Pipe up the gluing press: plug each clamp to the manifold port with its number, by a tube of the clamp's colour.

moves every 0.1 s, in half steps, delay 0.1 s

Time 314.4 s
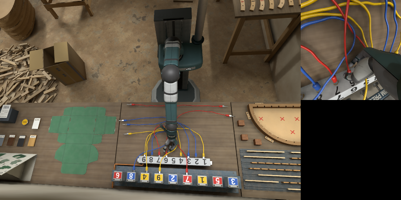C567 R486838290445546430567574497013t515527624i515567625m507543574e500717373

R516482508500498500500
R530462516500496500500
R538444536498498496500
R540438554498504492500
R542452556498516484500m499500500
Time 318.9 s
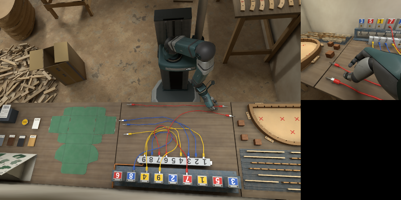C567 R578830368567574494492500400011t515528624i515566625m506543574e547707393

R514526518504500494500
R510514508
R504504502500500498500
hold
R500500500500500500500
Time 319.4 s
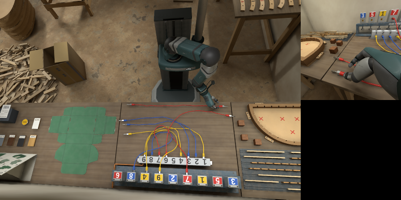C567 R580835371571571496492502400011t515528624i515566625m506543574e551712392

hold
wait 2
R512506500500498498500
R524514500500496498500
R530522500500496496500
R528526498500496496500
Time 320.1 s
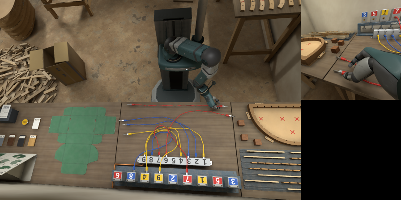C567 R584837371572570497494502400011t515528624i515566625m506543574e554715392

R520530498
R510530500
R502524500
R498518500
R500512500
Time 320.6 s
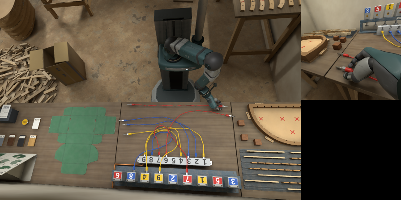C567 R587843370573569498495502400011t516528624i516565625m506543574e557722390

Rt500505499i500497499
Rt500511497i501491498m500500497
Rt501518495i502484495
R500510502t501518494i502482494m500500497
R500516504m500500497
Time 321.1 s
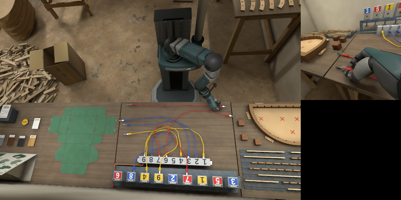C567 R587843370573568498495502400001t517536622i517560624m506544571e557722390

R500522504m500500497
R500524504m500500497
Rm500500497
Rm501500497
hold
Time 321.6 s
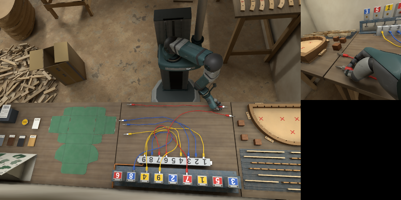C567 R587844370574568497495501400000t518536622i517560623m506544566e557723390

Rm500500497
R500520504
R496506502508504502500
R488486496510508500500m500501499
R478458486514514496500
R468432476516522492500t500512496i502487496m500501499
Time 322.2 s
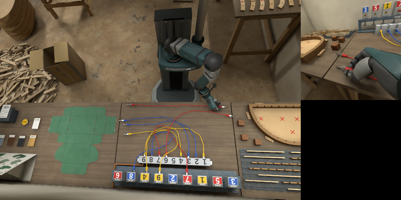C567 R585840369574567497490506401001t517536622i516560624m506544563e554718391

R456432470520528492500t500505499i501493499
R448446464520530490500t500503499i501495499
R444464460520532490500t500504499
R442476458518534488500t500506499i501493498
R440482458518534488500
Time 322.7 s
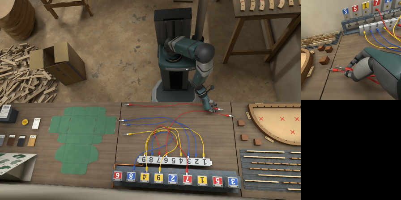C567 R573828359578561487465525410002t516535623i516560624m506545562e541702393

R440486458516534488500
R438488456516534488500
R438488456516534488500t501508498
R438488456516534488500
R436488456514534488500t500504499i500497499
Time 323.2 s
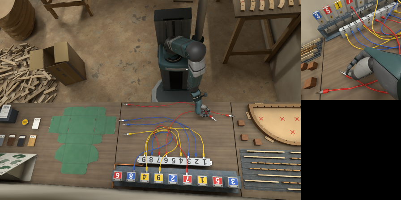C567 R558824348578556472444542428000t517541622i517554623m506545562e529697392

R434490454514536488500t498497502i499503502m500499512
R432492452512536488500t498498502
R428496450512536488500t499499502i499502502
R426498448512536488500t500503501i500498501
R428498450510532490500t500504500i500496500
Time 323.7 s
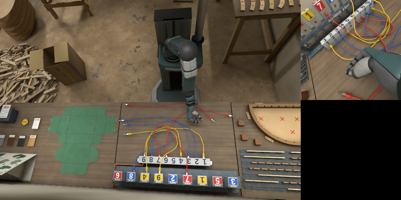C567 R541822335572552454431556454000t515540625i516557626m506544574e519695391

R454498468506520494500i501495500
R480500488t500503499
Rt501511496i502490496m500500498
Rt501514495i502487494m500500497
R508494506500498500500t501511496i501490496
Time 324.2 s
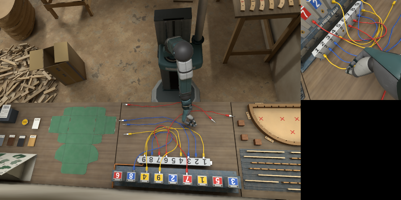C567 R535822331569551449429559462000t515543624i517553625m506544573e516694391

R526480516500494500500t501501499i500498499m500499500
R546462528500488500500t500489500i499509500m500500502
R564450538500482500500t500484500i499513500m500500503
R574442546500480500500
R582436550500478500500
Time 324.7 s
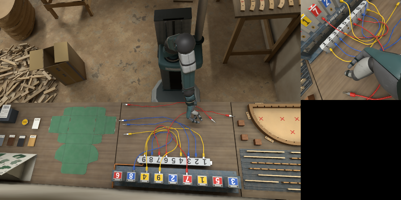C567 R547812339575551457433559454008t515530624i516564625m506544574e520686401

R586434550500476500500
R586436552500476500500
R582438550500476500500
R576444546500478500500t500501500
R568450540500480500500
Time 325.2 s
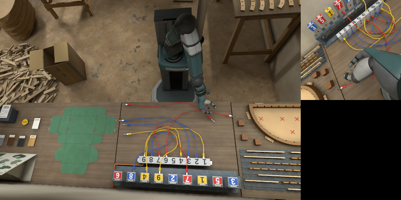C567 R567796351581551473444559442012t515527624i515566625m506544575e520677421

R558458534500484500500
R546468526500488500500
R534476520500492498500
R524484514500494500500
hold
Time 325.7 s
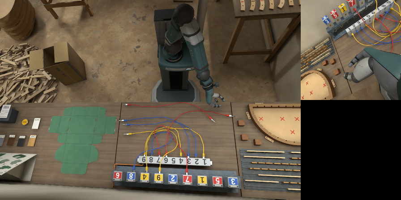C567 R577789358584551481450559437011t515528624i515566625m506544575e518674429

hold
hold
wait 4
R502500500500500500500
hold
hold
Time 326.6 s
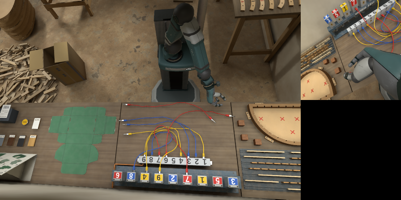C567 R578788358584551482450559436011t515528624i515566625m506544575e519674429

hold
B497500500
B486500500
R500498502 B469500500
B454500500
B447500500
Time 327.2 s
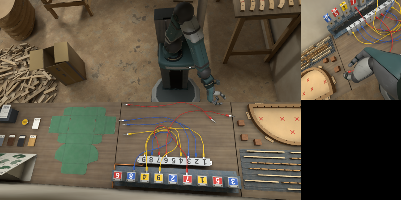C567 R578789365584551482450559436011t515528624i515566625m506544575e519674440

B446500500
B453500500
B466500500
B483500500
hold
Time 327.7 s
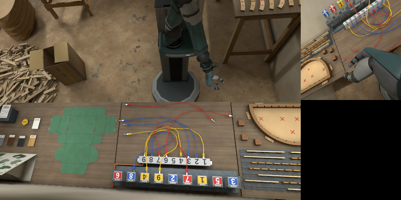C567 R579788390584551482450559436011t515528624i515566625m506544575e520674461

hold
hold
hold
hold
hold
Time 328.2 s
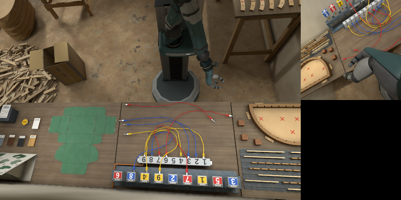C567 R579788389584551482450559436011t515528624i515566625m506544575e520674460

hold
hold
B500500501
B500500506
B500500514
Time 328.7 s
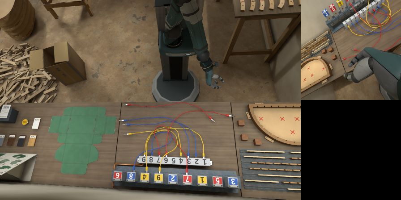C567 R579788389584551482451559436011t515528624i515566625m506544575e520674460

B500500523
B499500532
B499500540
R502500502 B499500547
B500500554
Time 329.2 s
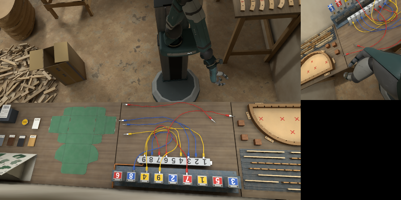C567 R590788398586551491457559431011t515528624i515566625m506544575e524674462

B499500561
R500500500500500500500 B499500567
B499500572
B499500577
R500500500 B499500581
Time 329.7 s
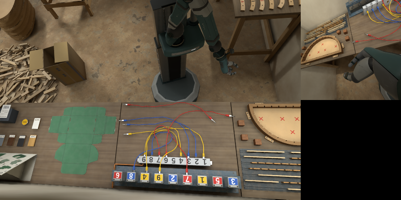C567 R610788420585551511474559424011t515528624i515566625m506544575e531674468

B499500584
B499500586
B498500588
B498500589
B499500589
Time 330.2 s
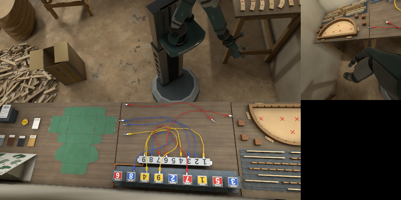C567 R628788455578551536499559419011t515528624i515566625m506544575e538674477

B499500587
B499500585
B499500583
B499500578
B499500574
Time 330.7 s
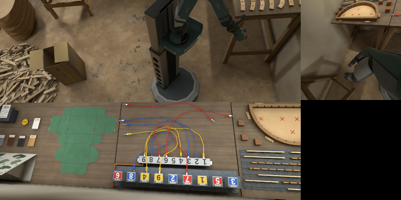C567 R634788494564551558523559423011t515528624i515566625m506544575e542674488

B499500569
B499500563
B499500556
B499500549
B499500542
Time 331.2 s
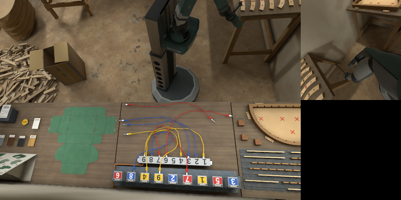C567 R631788523549551571540559430011t515528624i515566625m506544575e543674496

R500500498 B499500534
B500500526
B500500517
R502500498 B500500509
B504500502
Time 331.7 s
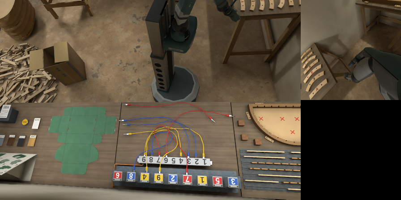C567 R628788535542551575547559434011t515528624i515566625m506544575e542674500

B515500500
B530500499
B543500500
B554500500
R500500500 B561500500
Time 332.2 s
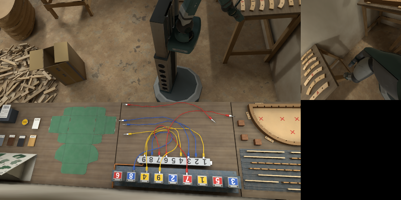C567 R640788531542551575547559434011t515528624i515566625m506544575e558674494

B565500500
B565500500
B562500501
B555500501
B545500500
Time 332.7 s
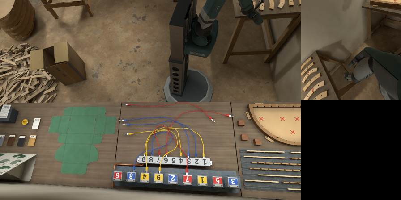C567 R670788521541551575547559434011t515528624i515566625m506544575e588674484

B532500500
B517500500
B506500499
B500500493
B499500485
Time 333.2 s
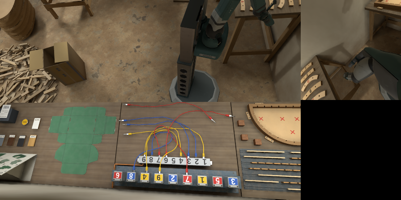C567 R681788517542551575547559434011t515528624i515566625m506544575e596674481

B499500475
R502500498 B499500467
B499500459
B499500451
R500500498 B500500444
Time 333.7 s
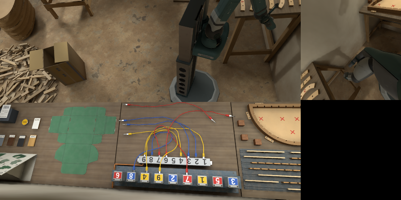C567 R684788504550551570539559429011t515528624i515566625m506544575e596674476

B500500438
B499500432
R500500498500500500500 B499500427
B499500422
B499500419
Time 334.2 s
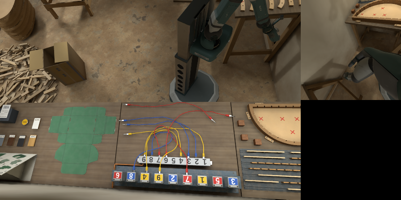C567 R686788473565551557522559422011t515528624i515566625m506544575e594674467

B498500416
B498500413
B499500412
B499500412
B499500412
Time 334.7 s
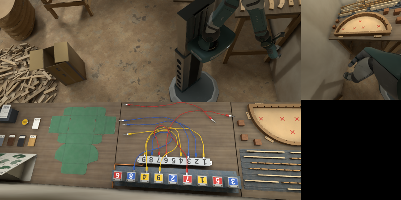C567 R678788435579551534497559419011t515528624i515566625m506544575e588674458

B499500413
B499500415
B499500419
B499500422
B499500427
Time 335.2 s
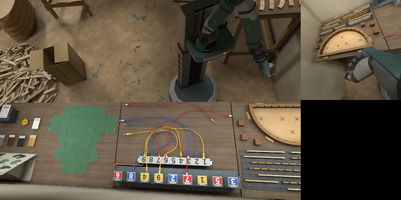C567 R660788402585551509473559424011t515528624i515566625m506544575e580674450

B499500432
B499500438
B499500444
B499500451
B499500459
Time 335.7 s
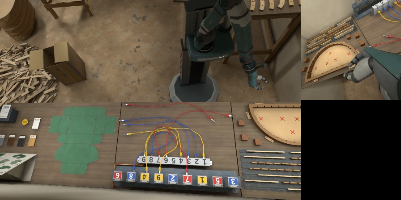C567 R640788381585551490457559432011t515528624i515566625m506544575e574674446

R500500502 B499500467
B500500475
B500500484
R502500500 B500500492
hold
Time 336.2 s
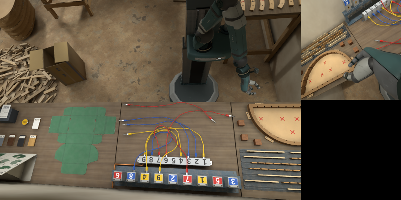C567 R630788374584551482450559436011t515528624i515566625m506544575e571674446

hold
hold
R480508488496500502500
R460518476490500506500
R440530458484502508500
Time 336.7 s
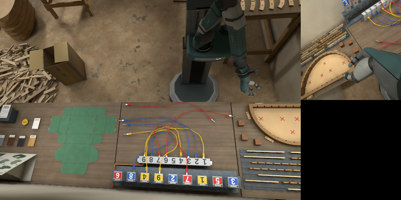C567 R628789373583552481450557435011t515528624i515566625m506544575e571674444

R428536444480504510500
R416540440480504514500
R408538442480504516500
R402538446480506516500
R398538452480508518500
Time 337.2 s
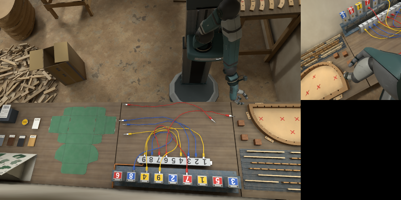C567 R609799359577556470443540428011t515528624i515566625m506544575e571680429

R394538460480508518500
R390538466482508520500
R390544476484508522500
R394550484486510522500
R400560498488510520500
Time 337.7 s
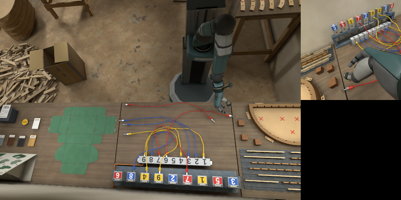C567 R583809350564563456433518428011t515528624i515566625m506544575e563689413

R410566512488510518500
R430570524492508514500
R448570528496508510500
R464564520498506506500
R474556508498506504500
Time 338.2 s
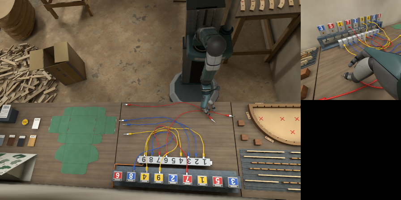C567 R564826354553567448427504432011t515528624i515566625m506544575e555706396

R482544502
R488532498
R494516500
R496506500
R498500500
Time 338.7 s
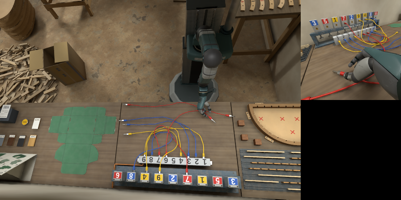C567 R561835354551567446426503433011t515528624i515566625m506544575e553714391

hold
hold
R508506490498498500500
R518514480498496498500
R522522476498496498500
R520526478498496498500
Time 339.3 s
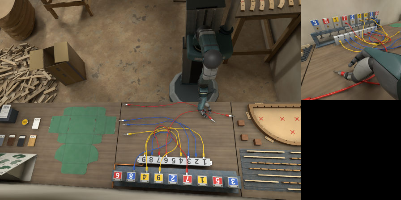C567 R563837352552566446427503432011t515528624i515566625m506544575e555717389

R514528486
R506528492
R502524498
R500520500
R500512500
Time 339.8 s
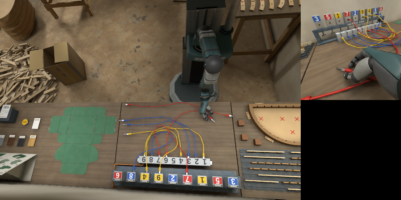C567 R566843349554565446428503431011t515528624i516566625m506544575e557724386

R500510500500500500500t500505499i500496499m500500499
Rt501513497i501488497m500500497
Rt501520494i502481494
Rm500500497
Rt500509497i501489496m500500497
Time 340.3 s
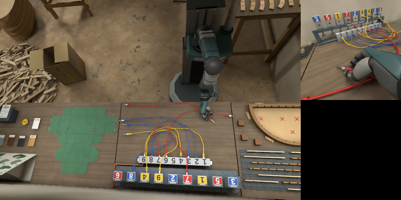C567 R565844349554564446428502431001t517536622i517560624m506544572e556725386

Rt499500500i499497499m500500497
R502512502t499505499i500492498m500500497
R502520502t500512496i501486495m500500497
R502524504t500514495i502485495m500500497
Rt500515495i502485495m500500497
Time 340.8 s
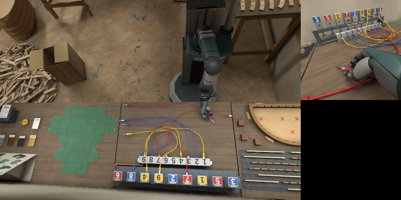C567 R565844349554564445428501431001t518536623i517560624m507544567e556726385

R504524504m500500497
R504522502m500500497
hold
hold
R502512500506500498500
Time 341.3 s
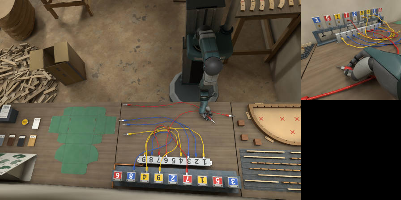C567 R565844349554564444428501431001t519536623i518559624m507544563e556726385

R500496498508502496500
R490470494508506494500
R478440490508512490500t500516494i501484494m500501500
R456430488508520486500t501509497i501489496m500501499
R434442486510526484500t501504499i500494498
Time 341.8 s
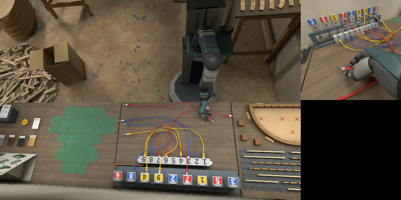C567 R561835347553563444423510437001t516536623i517559624m507545563e553713391

R418464484510532482500
R412480484508534482500
R408490486508534482500t500506498
R408492486508532484500
R406492486506532484500t501509498i501492498
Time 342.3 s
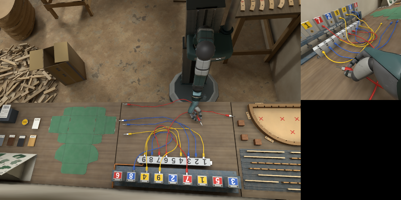C567 R539829343546560434411527463002t516535623i516559624m507545562e542704399

R404492488506534482500t501511497i501490497
R402494484506534482500t501508498i501492498
R402496478506532482500t501510497i502490497
R402502464504532482500t501512496i502487496
R404510450504530482500t501514495i502485495
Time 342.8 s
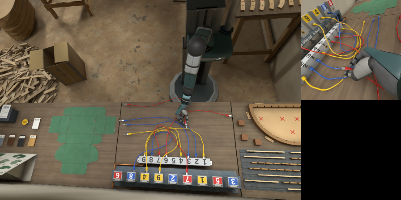C567 R515827336535556425410543490001t517536623i516559625m507545562e532703403

R416520434504524484500t501516494i502484494
R434528420504518486500t502517494i503483493
R450532412502512488500t502518494i503482493
R462530408502508492500
R474524410502504494500
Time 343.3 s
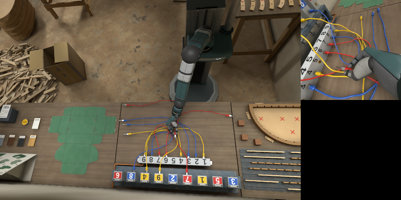C567 R500834315531554422416554505001t516536624i516559625m507545562e527715396

R484516418500500496500
R490510430500498500500
R494506442
R496504456500498500500
R498502468500498500500t501512496i502487496
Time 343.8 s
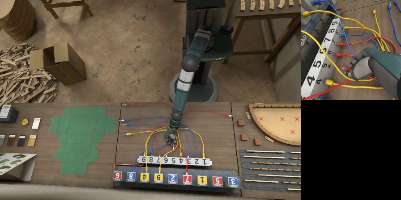C567 R497837298532554423417556504001t516536624i516559625m507545562e527726391

R498500482t499507498i501492498
hold
R500500500
Rt501508498i502490497
hold
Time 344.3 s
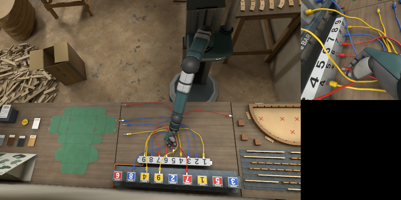C567 R497837296533554423417555504002t515535624i516560625m507545562e527728390

hold
hold
hold
R498500500
hold
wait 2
